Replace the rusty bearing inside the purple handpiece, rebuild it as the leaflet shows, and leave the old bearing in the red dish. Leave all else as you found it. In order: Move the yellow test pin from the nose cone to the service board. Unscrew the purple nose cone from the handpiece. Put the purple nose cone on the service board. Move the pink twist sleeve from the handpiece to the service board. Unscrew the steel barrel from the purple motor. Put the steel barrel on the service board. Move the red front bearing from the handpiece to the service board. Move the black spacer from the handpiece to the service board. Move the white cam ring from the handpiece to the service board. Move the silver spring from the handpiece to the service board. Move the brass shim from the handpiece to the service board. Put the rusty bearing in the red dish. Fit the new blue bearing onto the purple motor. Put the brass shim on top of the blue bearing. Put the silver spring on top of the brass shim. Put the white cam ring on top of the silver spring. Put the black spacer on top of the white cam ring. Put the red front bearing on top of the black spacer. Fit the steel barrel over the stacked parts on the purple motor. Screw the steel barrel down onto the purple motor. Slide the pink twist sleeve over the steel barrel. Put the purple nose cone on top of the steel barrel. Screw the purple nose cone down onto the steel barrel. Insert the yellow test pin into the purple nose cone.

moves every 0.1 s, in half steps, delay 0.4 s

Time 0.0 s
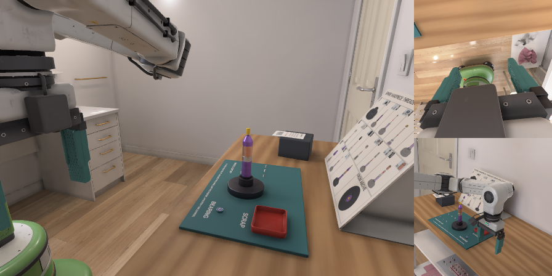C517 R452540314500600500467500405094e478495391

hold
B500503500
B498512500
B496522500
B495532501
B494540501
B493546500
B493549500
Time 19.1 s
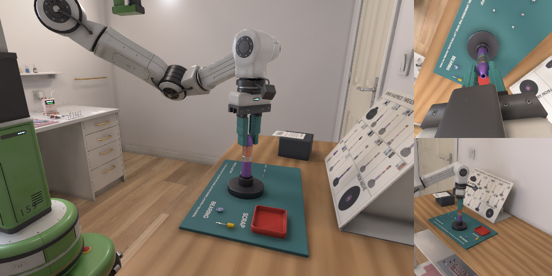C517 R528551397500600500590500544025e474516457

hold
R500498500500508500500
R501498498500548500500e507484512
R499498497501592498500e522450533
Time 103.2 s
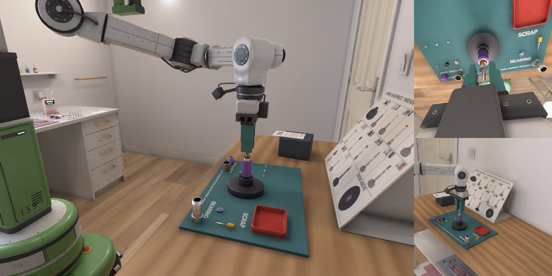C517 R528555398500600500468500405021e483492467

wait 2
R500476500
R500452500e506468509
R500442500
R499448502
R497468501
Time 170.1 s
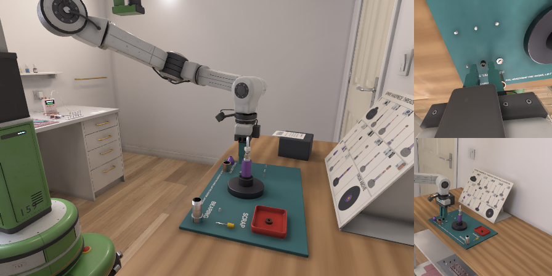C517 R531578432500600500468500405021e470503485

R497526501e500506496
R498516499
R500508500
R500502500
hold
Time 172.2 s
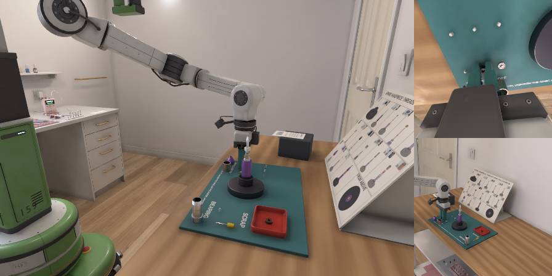C517 R531583432500600500468500405011e470504485

R496402469e521450497
R494406461e524454489
R496408455
R493424444
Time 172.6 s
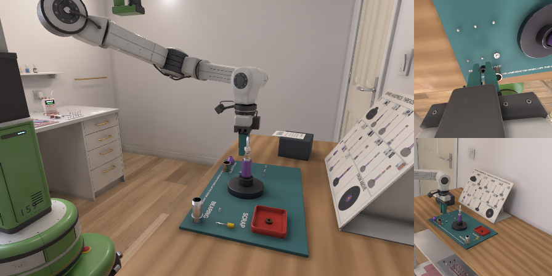C517 R531566431501600500468500405011e472495488

R492442431
R491466418
R489484410e531490437
R491500418e525494442
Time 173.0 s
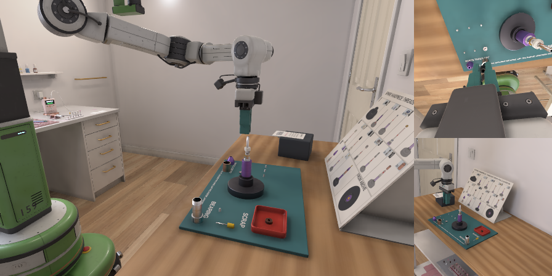C517 R530546422501600500468500405011e477486484

R494510439
R497518465
R498522485
R499516494
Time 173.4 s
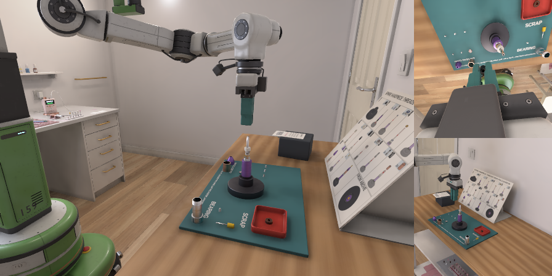C517 R528540404500600500468500405011e483484472

hold
R500500500
hold
hold
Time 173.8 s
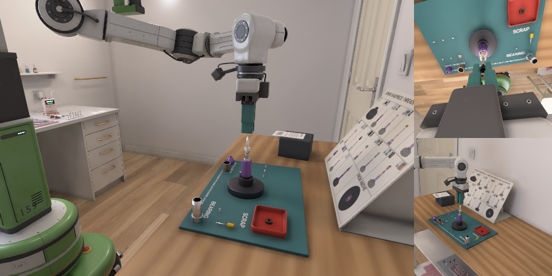C517 R527544398500600500468500405011e484486468

hold
R502500501
hold
R502502501
R500504500
R500504500
R500504500
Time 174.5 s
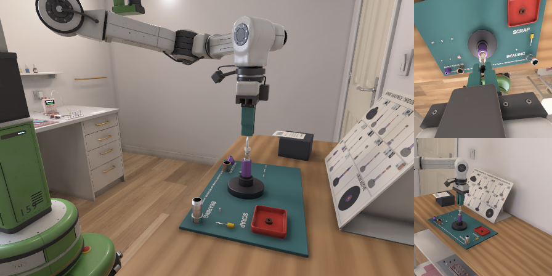C517 R527544398500600500468500405011e484486468

hold
hold
hold
R500518500
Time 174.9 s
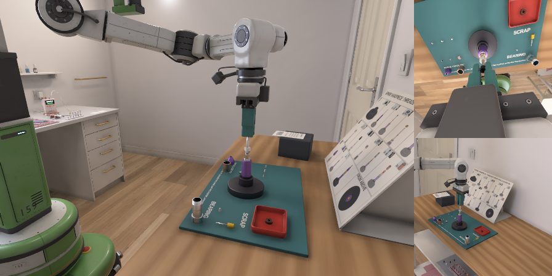C517 R528545398500600500468500405011e484487468

R498536499
R498536499
R498522499
R500510500
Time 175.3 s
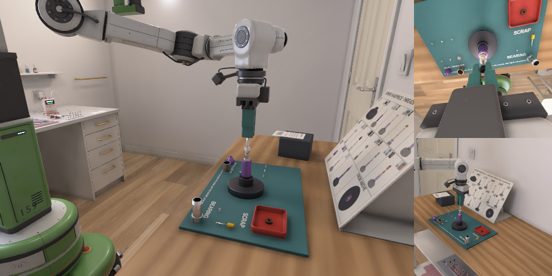C517 R528547398500600500468500405011e484488468

hold
hold
hold
R500498500500500500510
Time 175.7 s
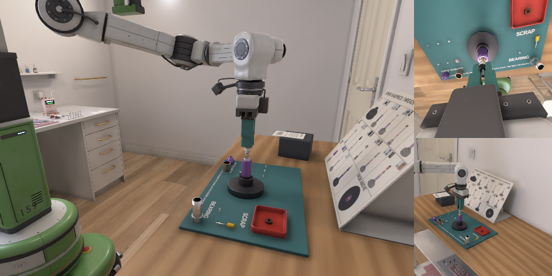C517 R527552398500600500468500405011e483491468

hold
hold
hold
hold
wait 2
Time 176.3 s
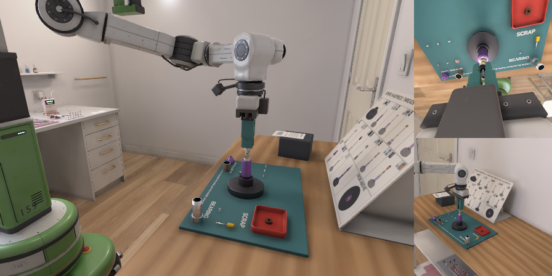C517 R527552398500600500468500405013e483491468

hold
R500468500
R499436502500500500503e507462507
R499416509e509450513
R499420523
R500456552
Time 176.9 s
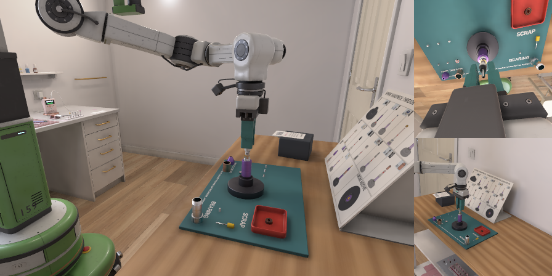C517 R527552398500600500468500405021e483490468

R501502579500500500503
R500552581
R501582565e470538543
R501598550e472544529
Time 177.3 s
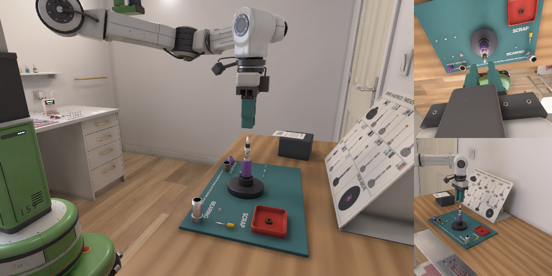C517 R528536401501600500468500405024e483482473

R501598546e474546522
R500590533e478546512
R500580522e483540504
R500570512e488534497
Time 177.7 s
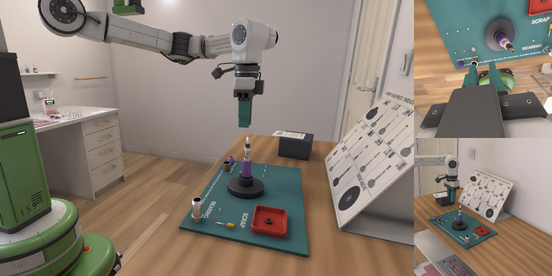C517 R528548416500600500468500405024e477489483

R500568507e491532492
R501562503
R500552500
R498530499
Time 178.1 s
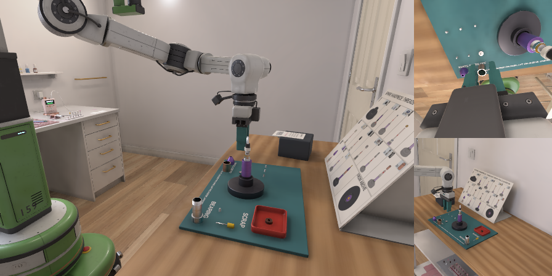C517 R528566423500600500468500405024e473498484

R500510500
hold
hold
R500510500
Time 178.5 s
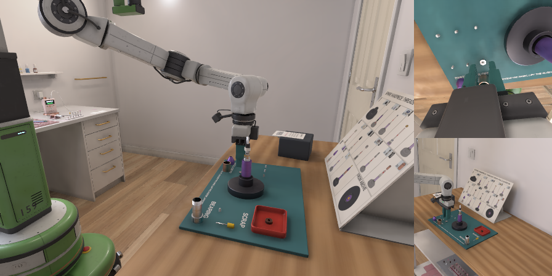C517 R528579423500600500468500405024e472504482

R500522500
R498524499
R500516500
hold
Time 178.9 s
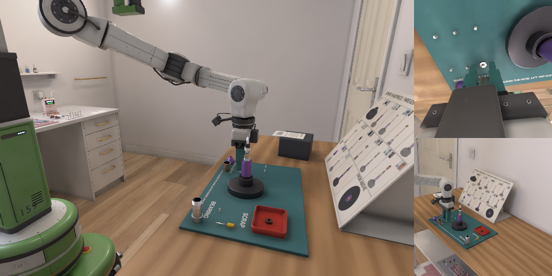C517 R528580423500600500468500405024e472504482

hold
hold
R499500502500500500486
hold
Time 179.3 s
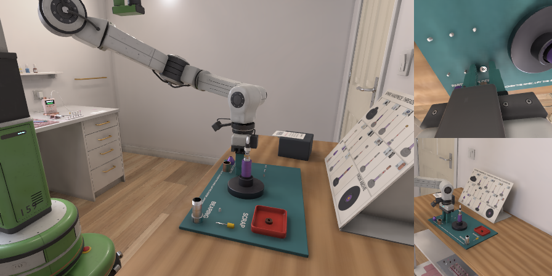C517 R528584423500600500468500405024e471506481

R498500499
hold
hold
hold
hold
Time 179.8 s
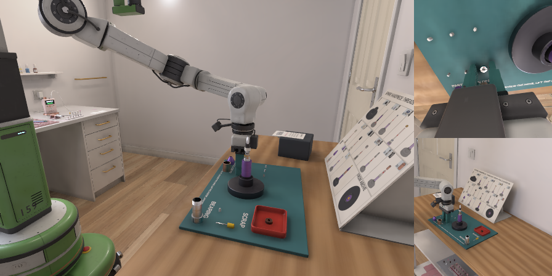C517 R528584424500600500468500405024e471506481

hold
R500498500500500500497
R500498500500500500497
R500498500500500500497
R500500500500500500497
R500500500500500500497
R500500500500500500497
R500494500500500500497
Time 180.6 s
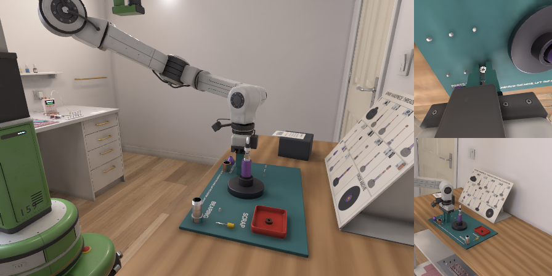C517 R528584423500600500468500405013e471506481

R500470500500500500497
R500440500500500500497e507468514
R499416497500500500497e513454518
R499404490500500500497
R497398482500500500497
R498394473500500500497
R498396466500500500497e525446487
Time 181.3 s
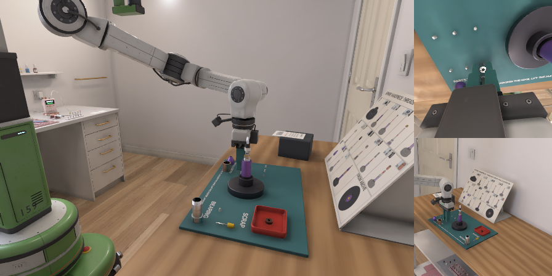C517 R528573423501600500468500405013e473500483

R499404457502500501497e528444478
R498428440
R496458424499500502497
R498484422
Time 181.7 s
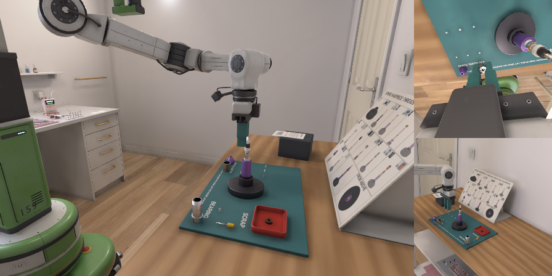C517 R528554419501600500468500405013e477490483

R498504432
R499518457500500500497
R500524481500500500497
R500516496500500500497
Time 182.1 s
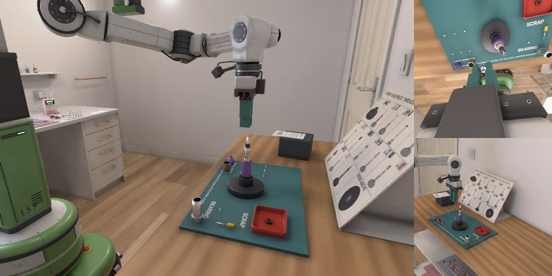C517 R527541404500600500468500405013e483485473

R498506499499500497497
R500500500499500497497
R499500502500500500497
R500498500500500500497
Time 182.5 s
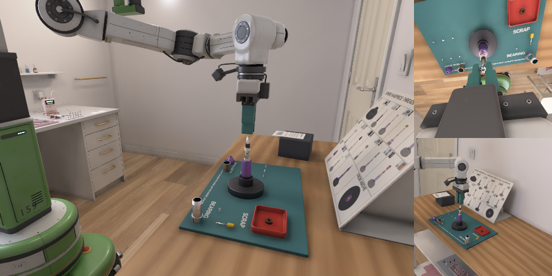C517 R527544398500600500468500405013e484487468

R500500500500500500497
R500500500500500500497e503490499
R500504500499500502497e502496497
R502506501500500500500
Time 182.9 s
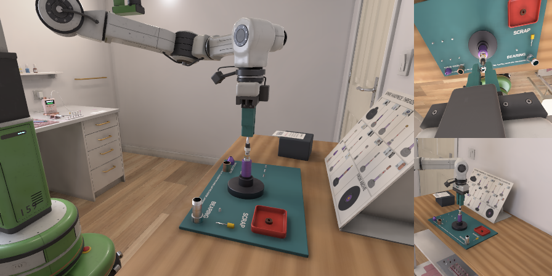C517 R527545398500600500468500405013e484487468

hold
R500502500
hold
R498500499500500500497
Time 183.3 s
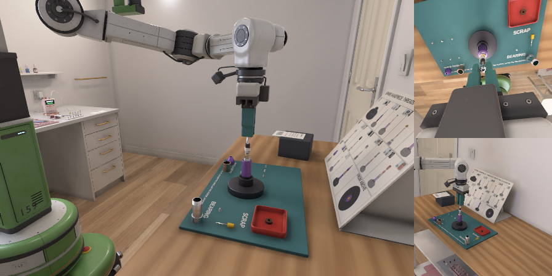C517 R527545398500600500468500405013e484487468

R498502499
R500512500500500500497
R499520502500500500497
R497520501500500500497
R498512499
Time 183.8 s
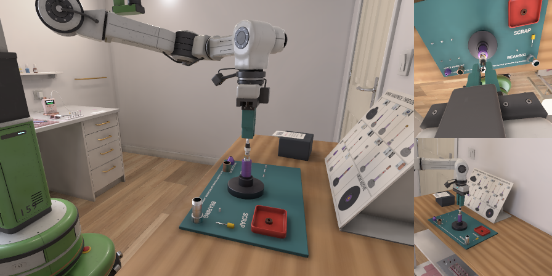C517 R527546398500600500468500405013e484487468

R500506500
hold
R500500500
hold
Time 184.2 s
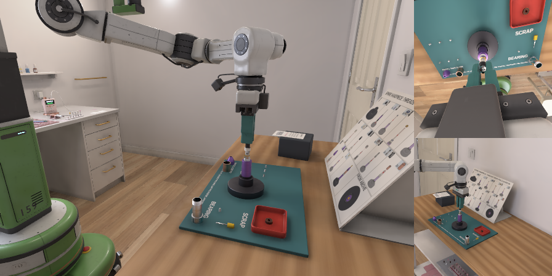C517 R527550398500600500468500405013e483489468

R500500500500500500510
hold
hold
hold
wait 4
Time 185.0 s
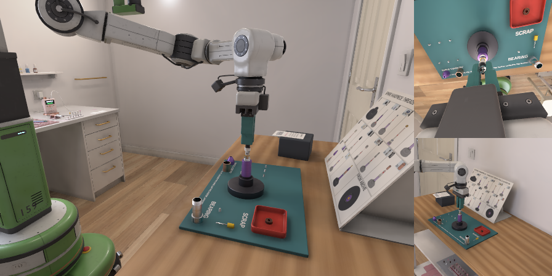C517 R527550398500600500468500405021e483489468

R500470500500500500514
R498440499
R491424492e510460499
R480430480e510460495
R457456456e511480479
R437488436e510502466
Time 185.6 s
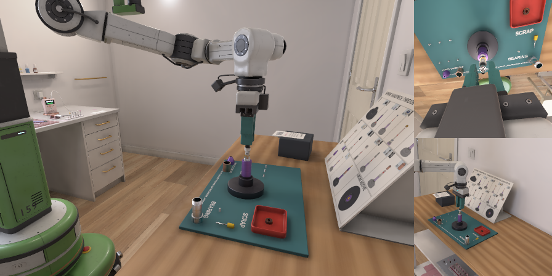C517 R528546398501600500468500405023e484487468

R427512425e509514456
R429522426e508518455
R432536428e505524451
R434548432e502530452
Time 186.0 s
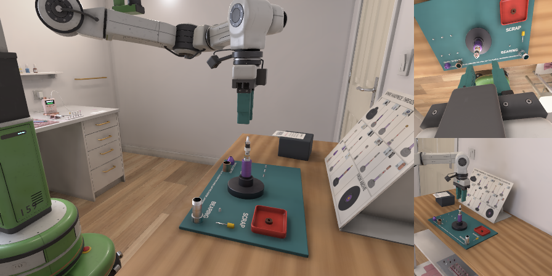C517 R521535391501600500468500405037e486482465

R440556438
R448562448
R461560461
R476558475
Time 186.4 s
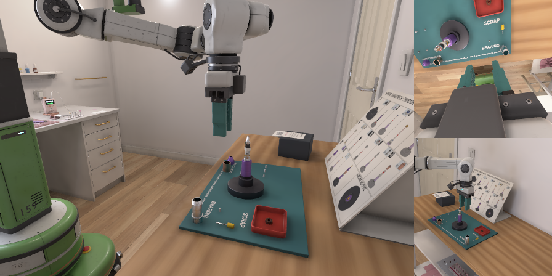C517 R506540376501600500468500405037e487487455

R487558487
R493560493e491526492
R497556498
R500548500
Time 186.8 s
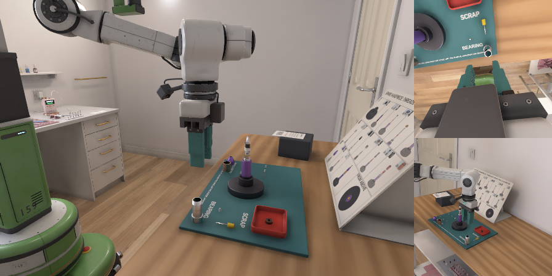C517 R497553366500600500468500405037e486495447

R500528500
R500510500
hold
hold
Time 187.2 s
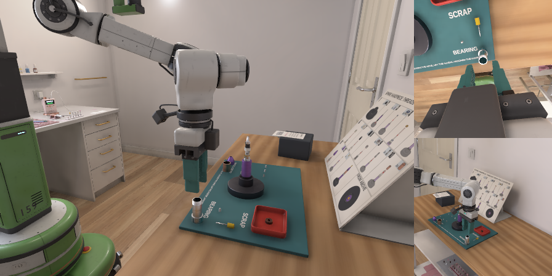C517 R495565364500600500468500405037e484501446

R500520500
R500542500
R500556500
R499556502e490522494
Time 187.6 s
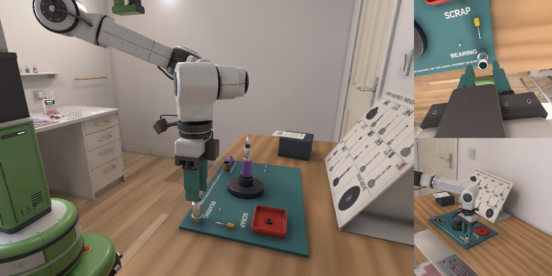C517 R495568364500600500468500405037e484501446

R500546500
R500532500
R500518500
hold
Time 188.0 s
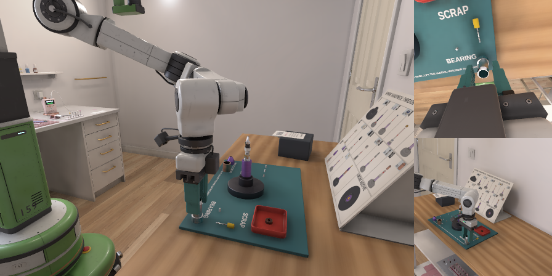C517 R495579364500600500468500405037e482506445

hold
hold
R500498500500500500463
hold
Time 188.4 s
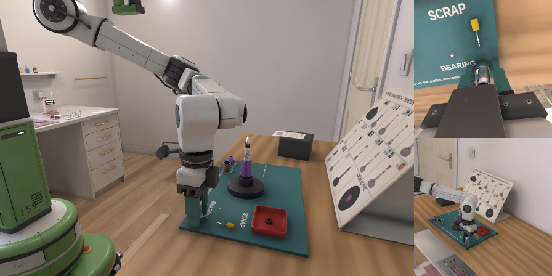C517 R495583364500600500468500405037e481508444

hold
hold
hold
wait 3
R497468501
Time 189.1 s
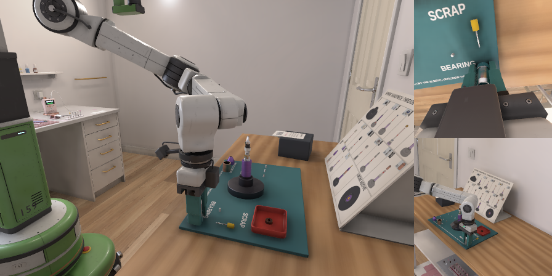C517 R496583364500600500468500405025e481508444

R499436502500494500500
R506412506500460500500e516466515
R513404513500424500500e514468519
R523398524500406500500e511470524
R532398535501404503500e508472529
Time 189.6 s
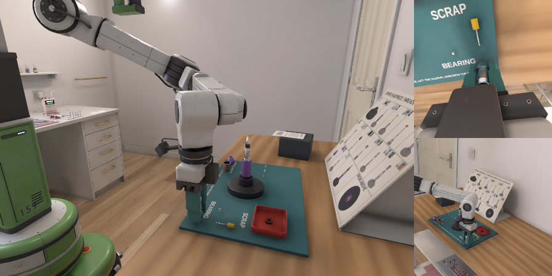C517 R495577364500600500470500405025e482506445

R540404542501404503500e508470529
R544412547500402500500e506472532
R551430554501402498500e502480534
R560450562500402500500e498488537
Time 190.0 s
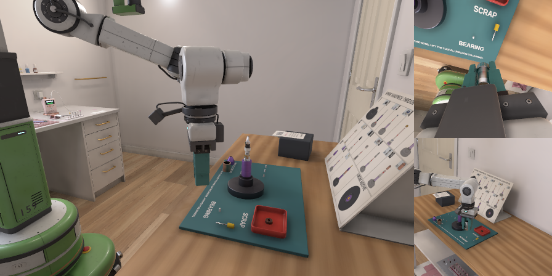C517 R500556369500600500531500405025e484499450

R571474571500404500500e493496541
R575490579500404500500e490500541
R570502573500404500500e488508533
R558508561500406500500e490510522
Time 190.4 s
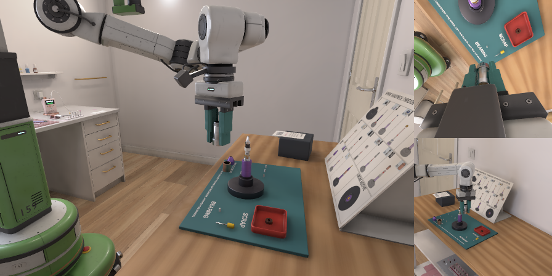C517 R511541380500600500586500448025e484495458

R537518538500426500500
R517522518501452498500
R504516505501476498500
hold
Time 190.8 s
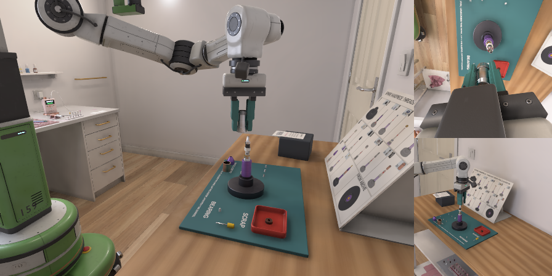C517 R526541396499600499597501523025e482496465

hold
hold
R498518499
R498536499
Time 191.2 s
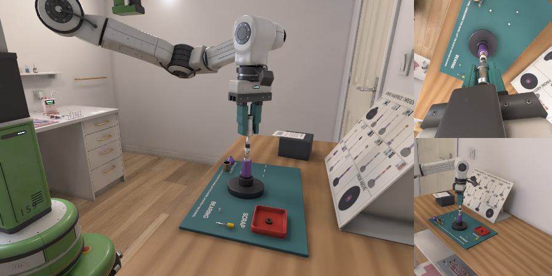C517 R528544398500600500592500538025e481499465

R498540499
R500530500
R500516500
hold
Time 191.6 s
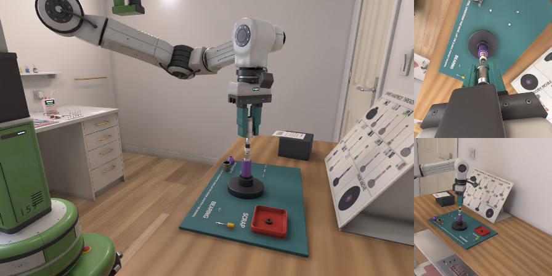C517 R527547398500600500593500538025e481501465

hold
hold
R500500500
R500502500
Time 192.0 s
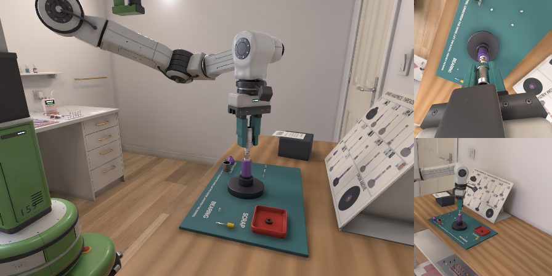C517 R527551398500600500593500538025e480503465

R500506500
R499508502
hold
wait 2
R499510497e500498500
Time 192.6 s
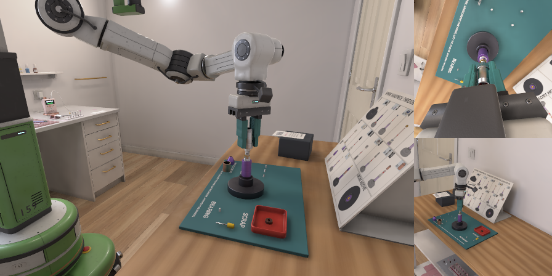C517 R527553398500600500593500538025e479503465

R499520497
R500520500
R500514500
R500506500
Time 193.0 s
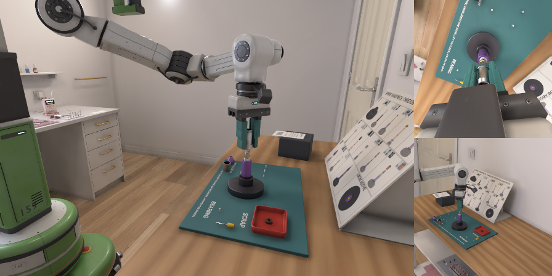C517 R527554398500600500593500538025e479503465

hold
hold
hold
R499502502
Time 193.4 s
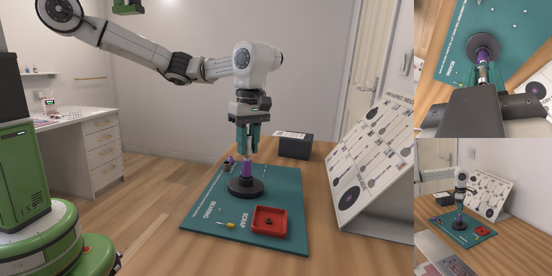C517 R527557398500600500593500538025e479505464

R499506502
R500510500
R498508499
hold
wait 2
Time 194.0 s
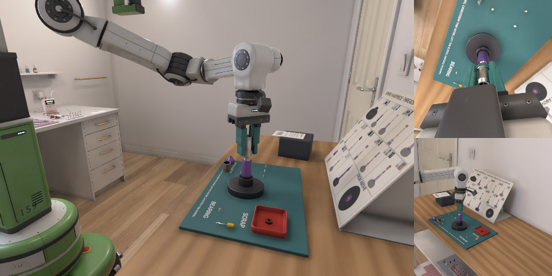C517 R527558398500600500593500538025e478505464

R502500501
hold
R502502501
R500504500
R500506500
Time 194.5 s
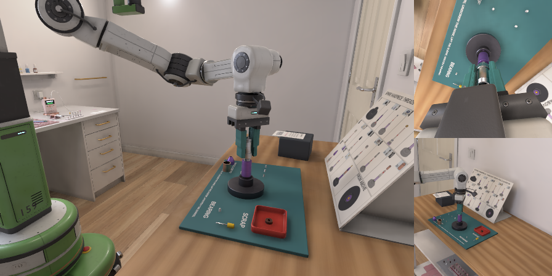C517 R527559398500600500593500538025e478506464

hold
R500502500
hold
hold
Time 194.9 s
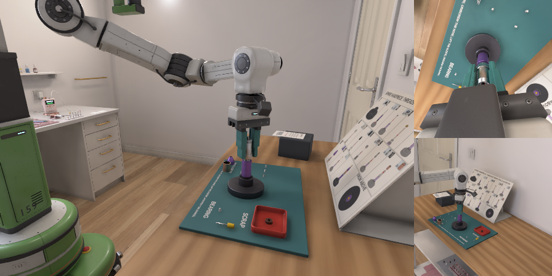C517 R528560398500600500593500538025e478506464

hold
R500500500
R500502500
hold
